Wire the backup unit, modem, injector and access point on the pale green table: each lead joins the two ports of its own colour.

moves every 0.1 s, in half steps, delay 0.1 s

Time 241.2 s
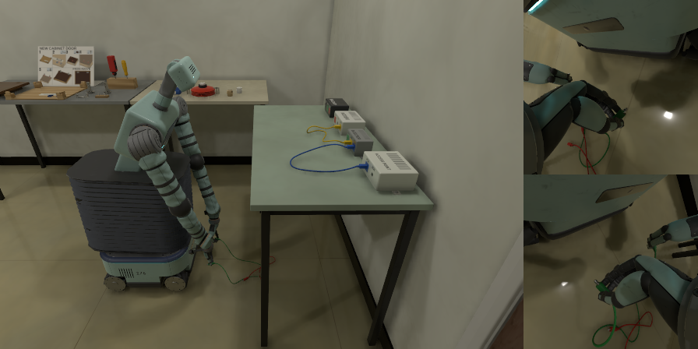C530 R431804541521592468490534593008t513529604i520550606m506548605e412687510 L432803588528592526532465588008t512474605i520453605m505454605e409686612

R495494510500490500500 L498496506498494500500
R497494516500488500500 L500496508498492500500e497504516
R499494516500488500500 L500496508500492500500e497506520
R499494514500488500500 L498494506500492500500
R501492512500490500500 L498494506
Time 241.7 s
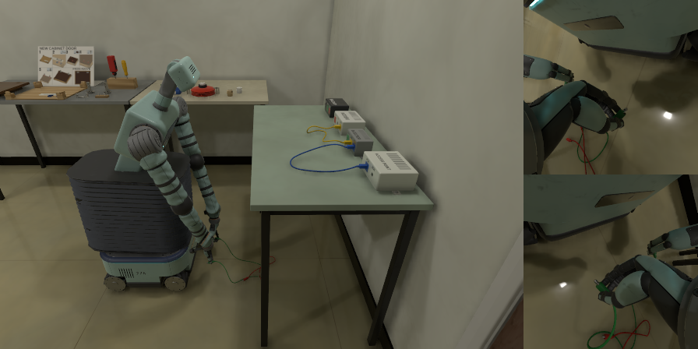C530 R431803544524592470483534592008t513529604i520550606m506548605e413687513 L432804590526593527527466590008t512474605i520453605m506454605e409687615

R498492508500494502500 L498494506500496500500
R498494502
R498496500500498500500
hold
R498494500
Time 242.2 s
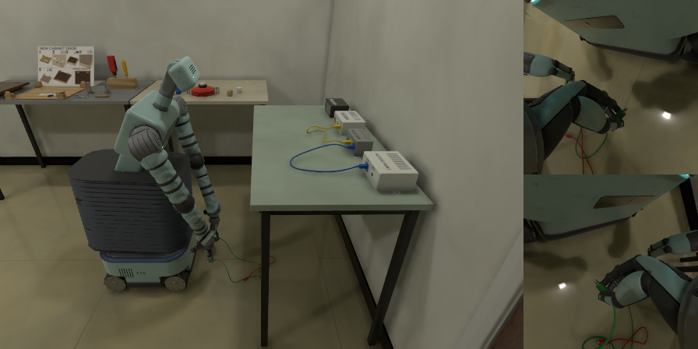C530 R431803546525592471478535591008t513529604i520550606m506548605e415686516 L432804591525593528525466591008t512474605i520453605m506454605e408688618

hold
hold
hold
B504500500
B516500500
B528500500
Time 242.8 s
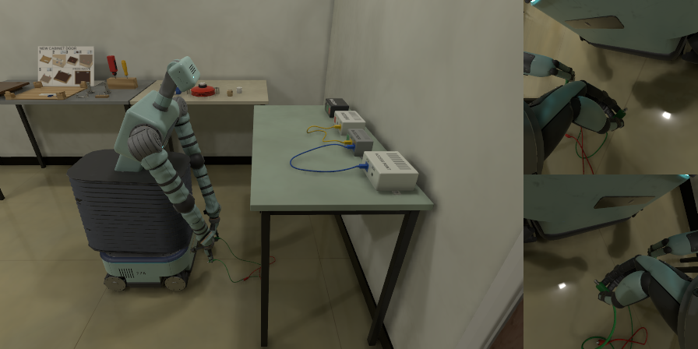C530 R431803546525592471477535591008t513529604i520550606m506548605e415686516 L433803591525593528524466591008t512474605i520453605m506454605e408688618

B531500500
B523499500
hold
Lt502487496m499508496
hold
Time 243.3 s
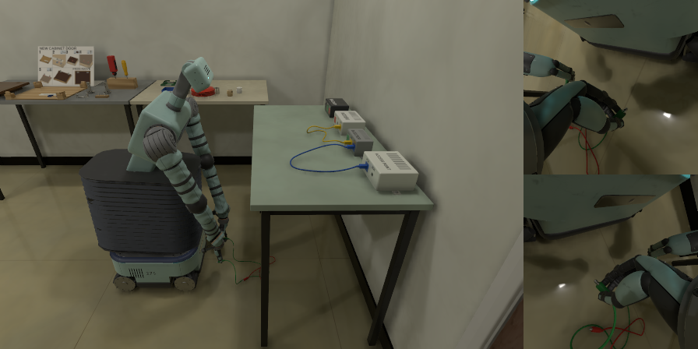C530 R444804546524593471477534591008t513529604i520550606m506548605e427686515 L445804591525593528525466591008t512474605i520453605m506454605e421688618

hold
L500496500
hold
hold
hold
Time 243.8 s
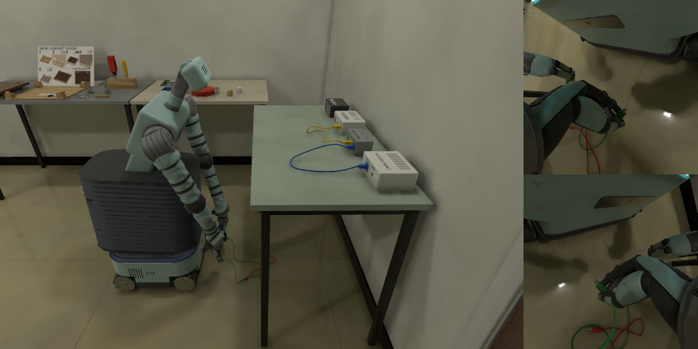C530 R443803546525592471477534591008t513529604i520550606m506548605e427686515 L445804591525593528525466591008t513474605i520453605m505455605e420688618

B497501500
B488506500
B477512500
B470516499
B473514499
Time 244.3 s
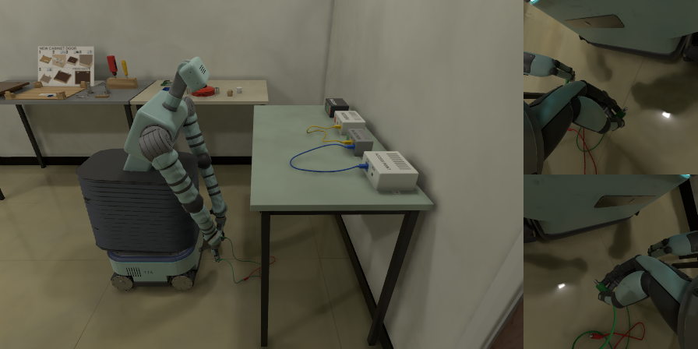C530 R438804548525593471477534591008t513529604i520550606m506548605e422686518 L440804593525593528525466591008t513474605i520453605m505455605e415688620

B486507500
hold
hold
hold
hold
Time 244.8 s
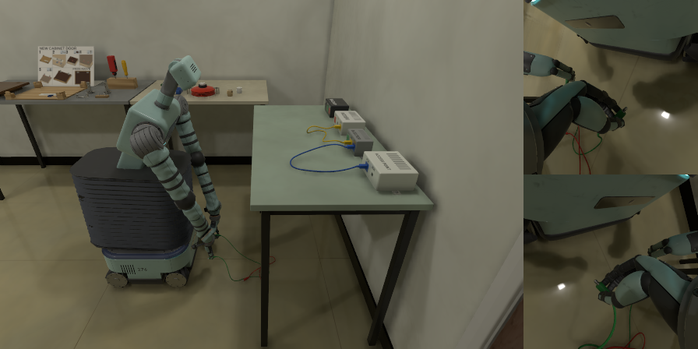C530 R431803552525593471477534591008t513529604i520550606m506548605e415686521 L432804597525593528525466591008t513474605i520453605m505455605e408688624

Lt500487496
hold
hold
R498492498500502500500 L500494504500502500500
R498488496500504502500 L502492508500506500500e502500508
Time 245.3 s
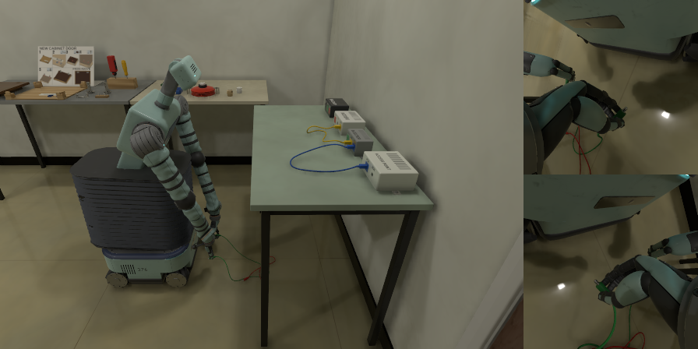C530 R431803552525592471477534591008t513529604i520550606m506548605e415686522 L432804597525593528525466591008t513474605i520453605m505455605e408688624

R496484494502506504500e514498463 L507490514500510500500e505502520
R498480492504510504500e513500447 L509492520500514502500e507502524
R501476490504512504500 L513490525500518502500e511500521
R501472490504512506500 L516490529500522502500e513498517
R499472490504514506500 L516488531502522502500e513496515
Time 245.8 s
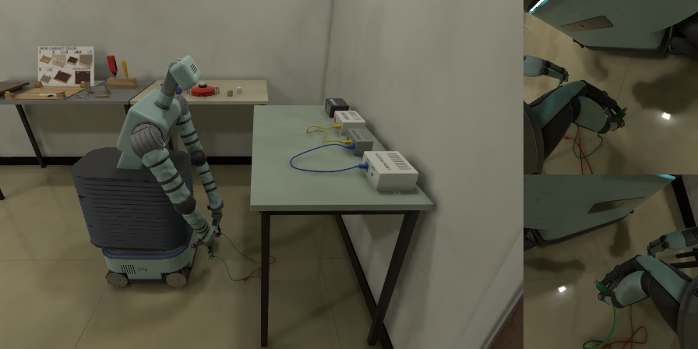C530 R431800550519594472483532593008t513529604i520550606m506548605e417685512 L435803601527593525535466587008t513474605i520453605m505455605e410688628

R499474488506514506500 L514488527502520500500
R501476490506512504500 L513490525500518500500
R500480492504510504500 L511490521500516502500
R500486494502508504500 L507492518502512502500
R498490496 L503494512502508500500
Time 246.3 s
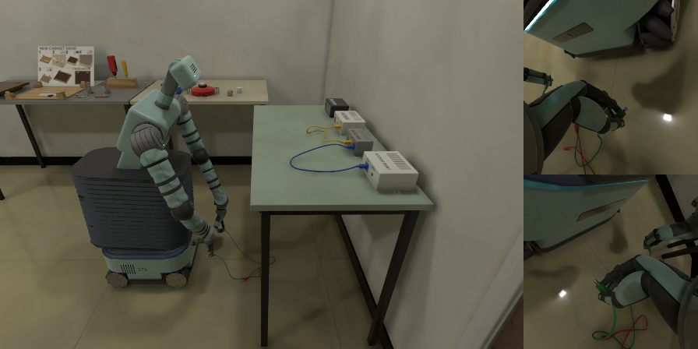C530 R431794548511596474493527596008t513529604i520550606m506548605e417684500 L439801608530593520551466579008t513474605i520453605m505455605e412687632

R498492498 L500494504
R498494500502500500500
hold
hold
Lt499487496m500506497
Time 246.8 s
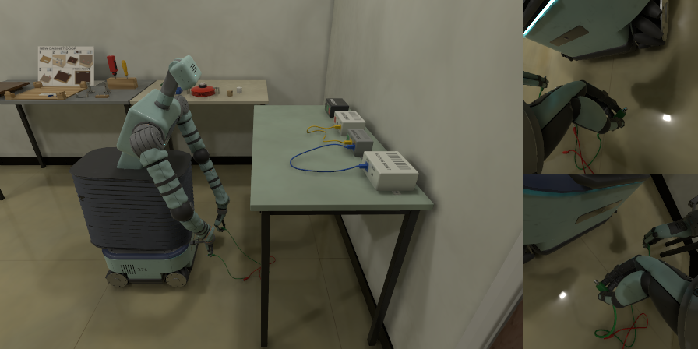C530 R431793547510596475495526597008t513529604i520550606m506548605e417684498 L440801609531593520554466577008t513474605i520453605m505455605e413687632

hold
L498492502
R498498500
hold
hold
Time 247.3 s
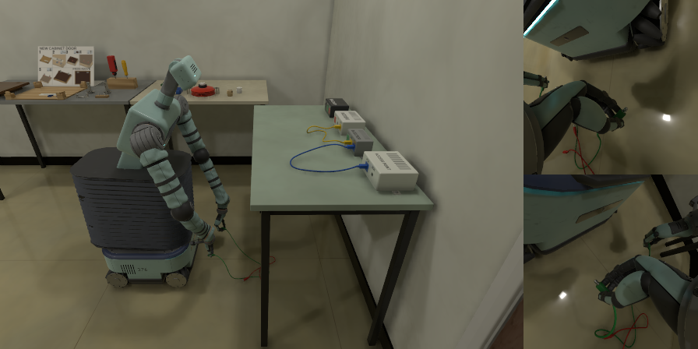C530 R431794547510596475495526597008t513529604i520550606m506548605e417684499 L440801610531593520554466577008t512474605i520453605m506454605e413687634

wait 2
B500502497
R498496500500498500500 B501504494
R498496500500496500500 B502505492
R500496500500496500500 B502506490
R500496500500494500500 B502508487
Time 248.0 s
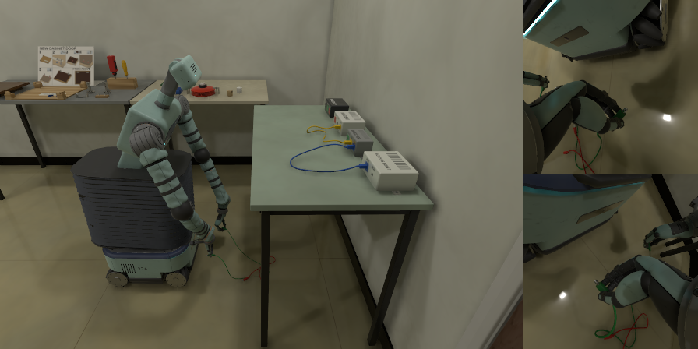C530 R431794547510596475495526597008t513529604i520550606m506548605e417683499 L441801610531593520555466576008t512474605i520453605m506454605e414687634

R498494500498494500500 B503510484
R498494500498494500500 L498494500 B503511482
R500496498500492500500 B503511481
R500496498500492500500 B504512480
R498496498500492500500 B504513478
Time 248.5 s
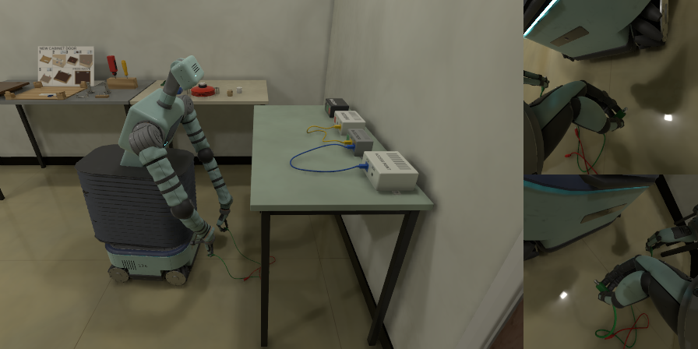C530 R431794547510596475495526596008t513529604i520550606m506548605e417682501 L444801609532593518560466572008t512474605i520453605m506454605e419687635

R498496500500490500500 B504514477
R500494500500490500500 B504514478
R498494498500492500500 B504513478
R498496498500492500500 B504513478
R498496500500492500500 Lt501487496 B504513479
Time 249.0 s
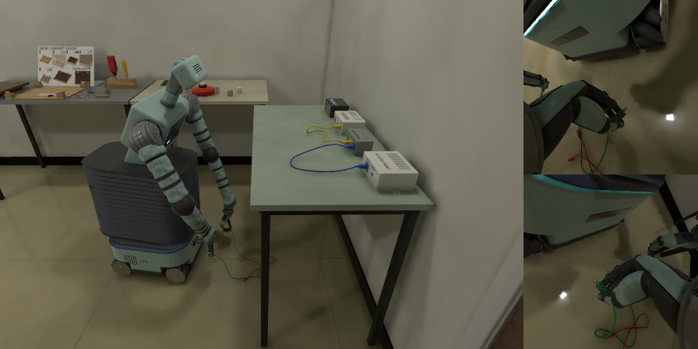C530 R431794547510596475495526596008t513529604i520550606m506548605e417681504 L449801608534593515566466567008t512474605i520453605m506454605e427687636

R498494500500492500500 B504512480
R498494500500492500500 B503511482
R498494498500494500500 B503510484
R498492500500496500500 B502509486
R498492502500496500500 B502507488
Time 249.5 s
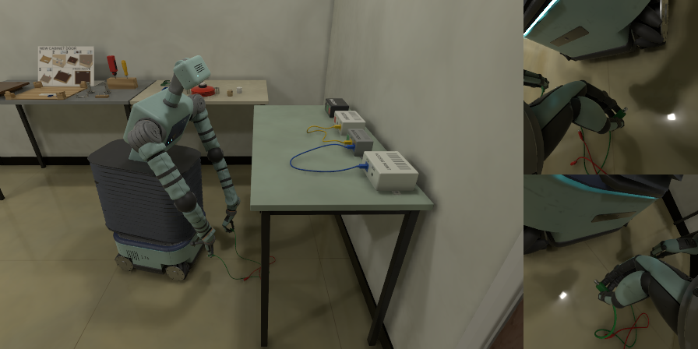C530 R431794547510596475495526597008t513529604i520550606m506548605e419679508 L454801606535593512571466562008t513474605i520453605m506454605e433687636

R496494502500496500500 B502506490
B501504493
R498494500500498500500 B501502496
hold
hold
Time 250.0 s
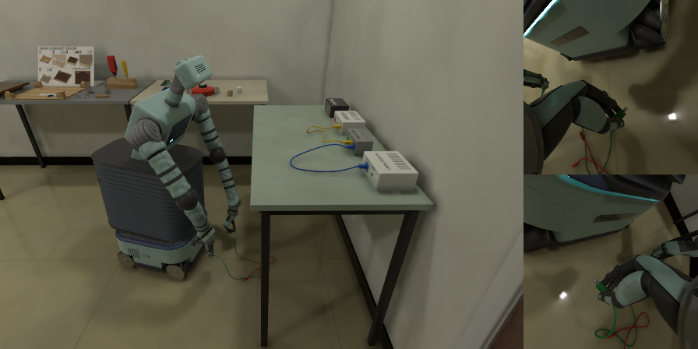C530 R431794547510596475496526597008t513529604i520550606m506548605e420678511 L455801606535593511573466560008t513474605i520453605m506454605e436687636

hold
L500494506500500498500
L501494512502500496500
Re494502494 L501496520504498492500
L504496528503498488500
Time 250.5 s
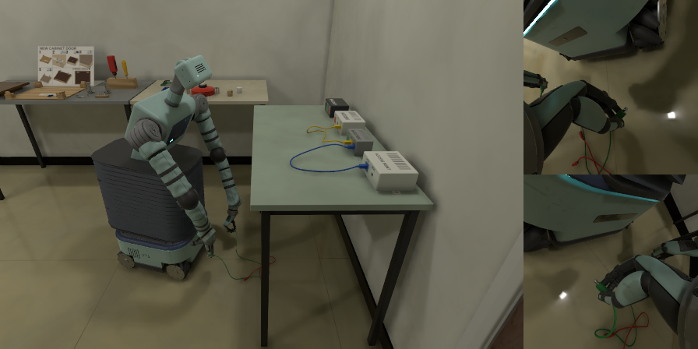C530 R431794547510596475495526597008t513529604i520550606m506548605e421677511 L456801607536592512572464559008t513474605i520453605m506454605e436687638

L504496532503498486500
R496492500 L504496534503498486500
L504496534503498486500
L504496536505498486500
L506496536505498486500
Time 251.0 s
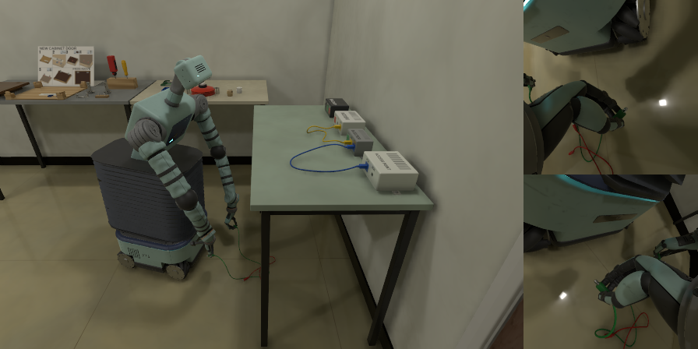C530 R431794547510596475495525597008t513529604i520550606m506548605e420678510 L457801616547587516566454559008t513474605i520453605m506454605e435687649

L504496534505498486500
L508496532505498486500
L510496530505500490500
L513494523504504492500
L519492521504506494500
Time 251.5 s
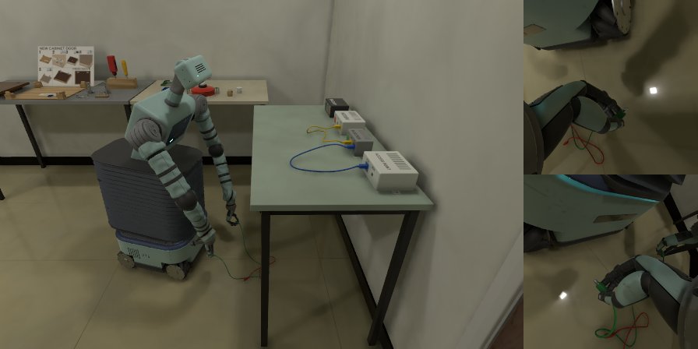C530 R431794547510596475495525597008t513529604i520550606m506548605e420678510 L460801625557580520559443558008t513474605i520453605m506454605e431687655

L525492521506508494500
L529490518506508494500
L529490518504508494500
L527490521504508496500
L529490520504508496500
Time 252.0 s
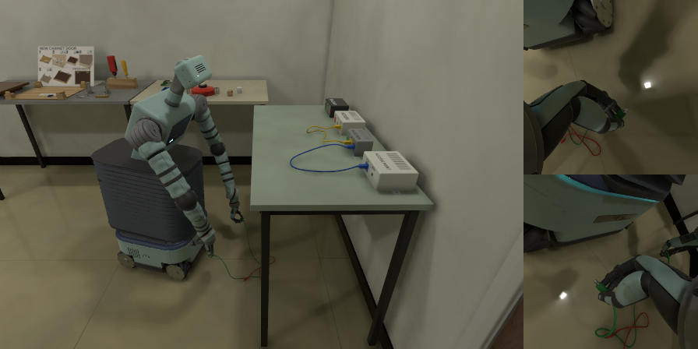C530 R431794547510596475495525597008t513529604i520550606m506548605e419678510 L467799630563575519559438551008t513474605i520453605m506454605e434686657

R496492500 L529490518504508494500
L525490519506508494500
L523490517504508496500
L517492513502506498500
L508492508502504498500
